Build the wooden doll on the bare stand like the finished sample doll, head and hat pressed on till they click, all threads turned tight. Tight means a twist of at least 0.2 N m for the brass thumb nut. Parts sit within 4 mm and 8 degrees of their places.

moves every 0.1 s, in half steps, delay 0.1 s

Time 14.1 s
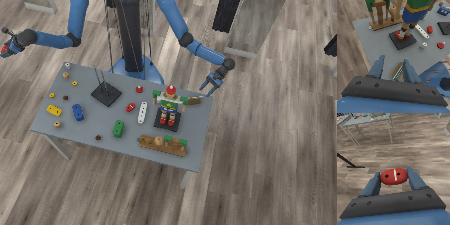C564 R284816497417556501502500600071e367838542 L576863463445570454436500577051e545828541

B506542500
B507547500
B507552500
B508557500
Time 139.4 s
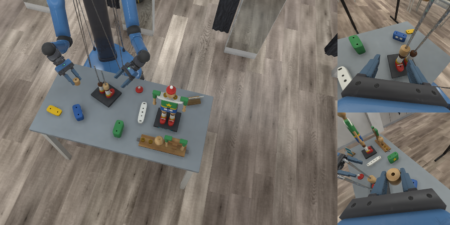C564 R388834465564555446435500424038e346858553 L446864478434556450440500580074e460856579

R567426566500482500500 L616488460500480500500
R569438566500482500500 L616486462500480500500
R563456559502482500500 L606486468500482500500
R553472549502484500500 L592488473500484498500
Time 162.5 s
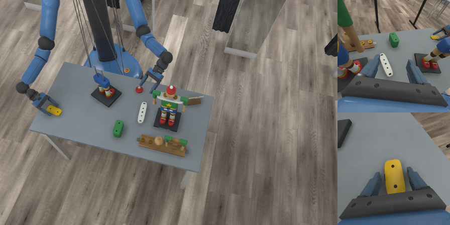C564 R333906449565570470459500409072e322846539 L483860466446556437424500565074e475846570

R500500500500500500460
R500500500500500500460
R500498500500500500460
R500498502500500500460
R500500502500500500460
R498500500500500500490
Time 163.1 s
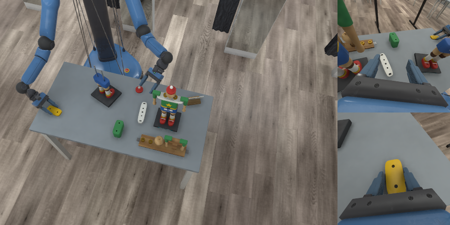C564 R333906449565570470459500409052e322847539 L483860466446556437424500565074e475846570

R498500500500500500490
R500500500500500500490
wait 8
R502502500
hold
hold
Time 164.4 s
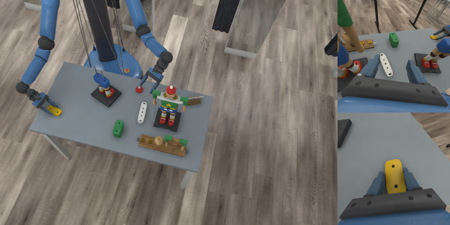C564 R333906449565570470459500409051e322846539 L483859466446556437424500565074e475846570

R500486500
R502470502
R512460505500498500500
R527460513500494500500
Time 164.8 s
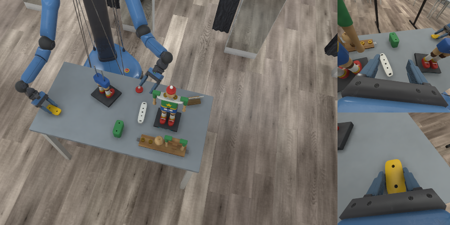C564 R334901449565570471459500409051e323848541 L483860466446556437424500565074e475846570

R545464522500492500500
R565470529500490498500
R582466536500492498500
R590458541
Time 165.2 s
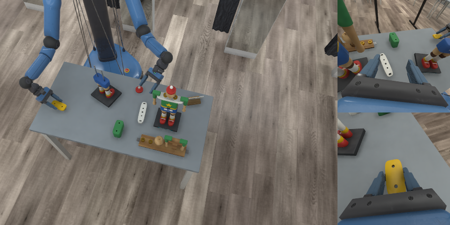C564 R347894456567570475465500406051e330854547 L483860466446556437424500565074e475846570

R588456541
R578460536500498498500
R561470529
R543478522
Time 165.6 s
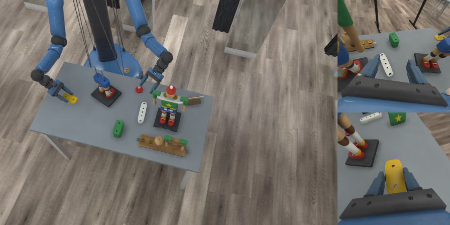C564 R364885464567570475465500406051e337859556 L483860466446556437424500565074e475846570

R523486511
hold
hold
R498500500
hold
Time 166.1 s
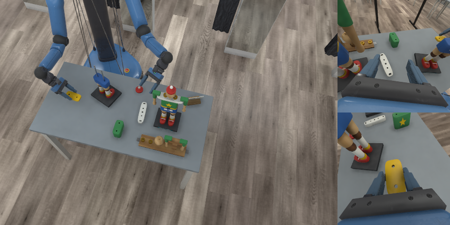C564 R367884465568570475466500406051e338859557 L483860466446556437424500565074e475846570

hold
B500500497
B500500486
B500500471
B500500457
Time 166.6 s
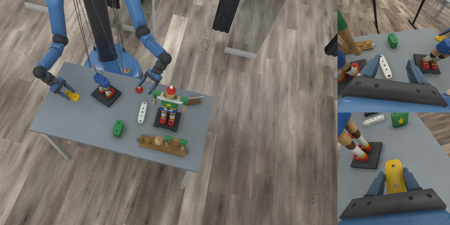C564 R360884466566570473462500408051e335859559 L476860462443556439427500568074e473846567

B500500446
B500499437
B500499431
B499500429
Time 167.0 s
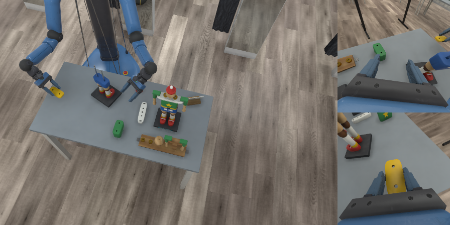C564 R335884473561570462447500415051e326859567 L448860450435556449438500579074e464846556

B499500430
B500500434
B500500442
B500500453
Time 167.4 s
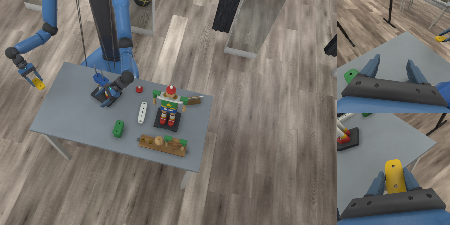C564 R301884489551569449429500429051e313859585 L407859442425556465458500591074e444846539

B500500466
B500500480
hold
hold
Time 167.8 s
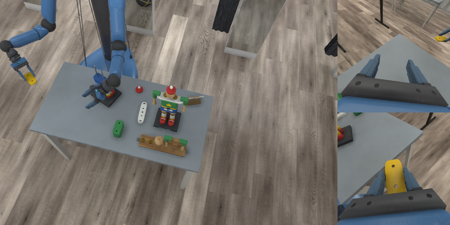C564 R292884496547569446425500434051e311859591 L394860441423556471464500593074e438846536

hold
hold
hold
R518488500499498498500 L515508490500490500500
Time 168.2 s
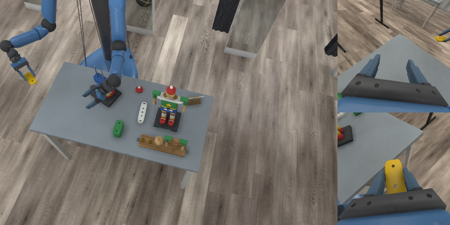C564 R292884496547570446425500434051e311859590 L394860441423556470464500593074e438846536

R539474497497496499500 L536518478500478500500
R558462496496494497500 L556526469500466500500
R573454496496494495500 L570532462499456498500
R588446493496492495500 L582540454499448498500
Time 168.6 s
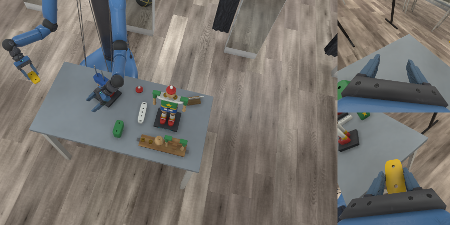C564 R304876495551567446427500432051e315861591 L405865434432556453443500582074e440849540

R597438493496492495500 L593546449502442499500
R601434494495492494500 L601548447502440499500
R601434494495492494500 L601546447499440498500
R601432494496494495500 L593538453497444499500
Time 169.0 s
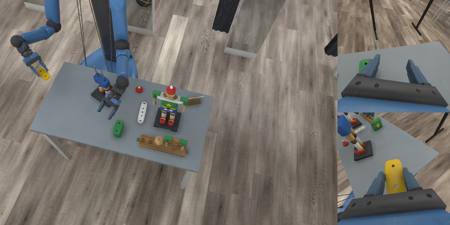C564 R326863493556564447431500427051e320861590 L427875423459557429413500550074e442851543

R601432494496496497500 L577532461497452499500
R601432494499496498500 L558532472498464501500
R601432494499496498500 L538532482498476501500
R599432493 L520532490499486498500
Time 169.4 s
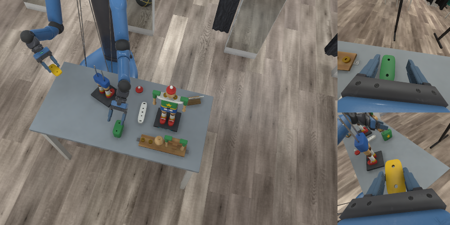C564 R348848492558562448433500426051e326860585 L440883416480556419403500524074e443851543

R599432493 L505528496
R599432493500498500500 L500516500
R599432494500496500500 L500504500
R601434494499494498500
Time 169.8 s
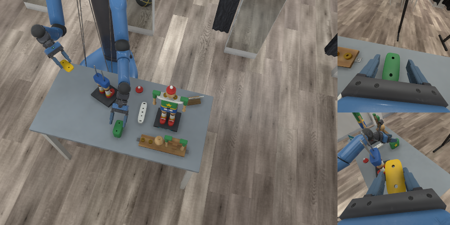C564 R370833490559563449434500425051e334855574 L441887416482556419402501522074e442851543

R603436493499494498500
R599446494501494502500
R596454496504492505500
R583468498505492506500
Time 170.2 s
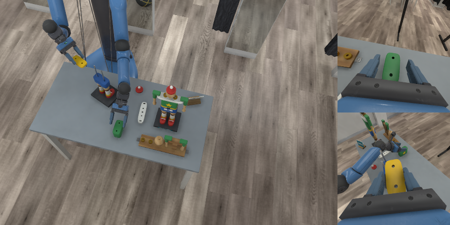C564 R393821489560564453438500421051e346847564 L441887416482556419402501522074e442851543

R569482500506494508500
R549500501505494506500
R531514500505496506500
R515524499502498504500
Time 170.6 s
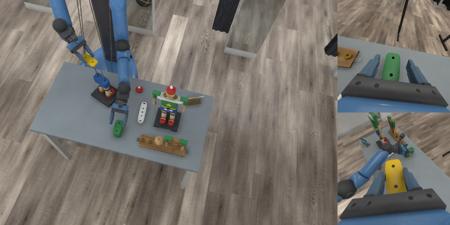C564 R404820488558569458442500419051e353842560 L441887416482556419402501522074e442851543

R504526500
R501516502
R498504501
hold
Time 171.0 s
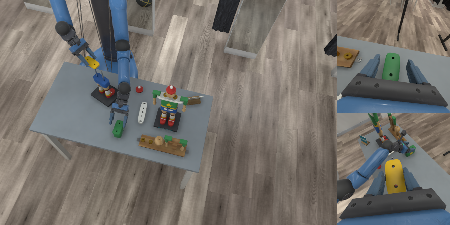C564 R405824488558570458442500419051e353844562 L441887416482556419402501522074e442851543

hold
R512498492
R525498483
R533500477
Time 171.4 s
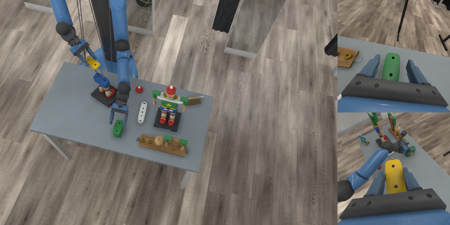C564 R408824487558570458442500419051e354842561 L440887416482556419402501522074e442851543

R535500476
R529502482
R519502489
R508506494
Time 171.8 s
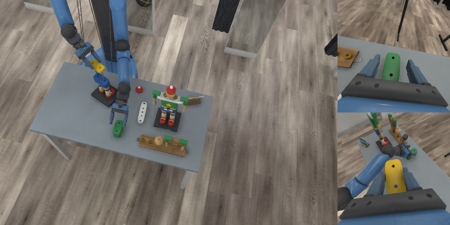C564 R414825482558570458442500419051e357840559 L441887416482556419402501522074e442851543

R501508497
hold
hold
hold
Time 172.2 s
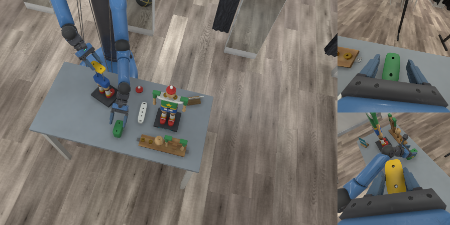C564 R414826482558570458442500419051e357840560 L441887416482556419402501522074e442851543

hold
hold
hold
R499498503
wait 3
R500500500
R502500499
R502502499
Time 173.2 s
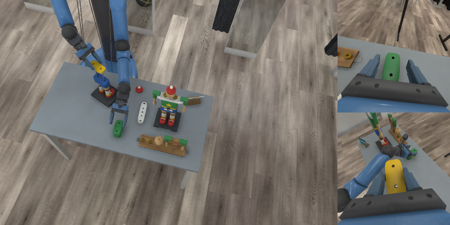C564 R414826482558570458442500419051e357840560 L441887416482556419402501522074e442851543

R500506500
R498510501
R500510500
R500510500
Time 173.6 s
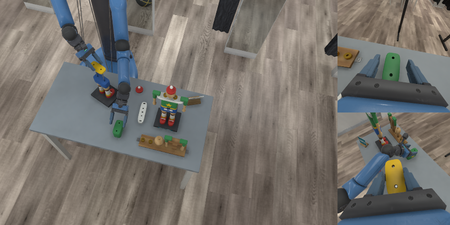C564 R414828482558570458442500419051e357841560 L441887416482556419402501522074e442851543

R500510500
R500510500
R499510503
R499510503
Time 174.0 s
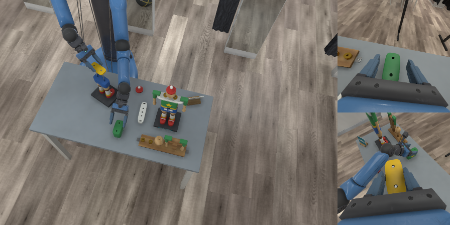C564 R414830482558570458442500419051e356842562 L441887416482556419402501522074e442851543

R500510500
R500506500
R500502500
hold
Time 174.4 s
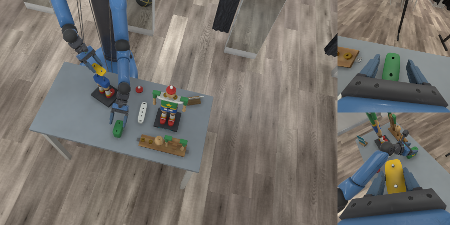C564 R414832482558570458442500419051e356843563 L441887416482556419402501522074e442851543

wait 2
R500514500
R500530500
R499544503
R499552503
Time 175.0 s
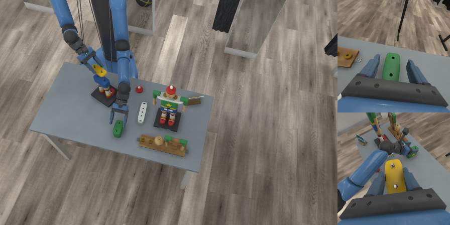C564 R414836482558570458442500419051e355845565 L441887416482556419402501522074e442851543

R500558500
R500558500
R498550501
R498538501
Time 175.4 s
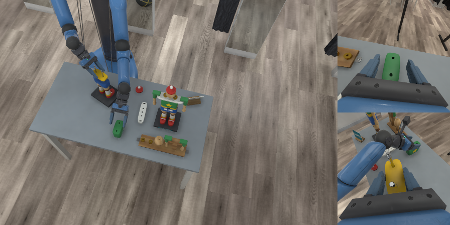C564 R414849482558570458442500419051e353849570 L441887416482556419402501522074e442851543

R499526503
R501516502
R500508500
hold
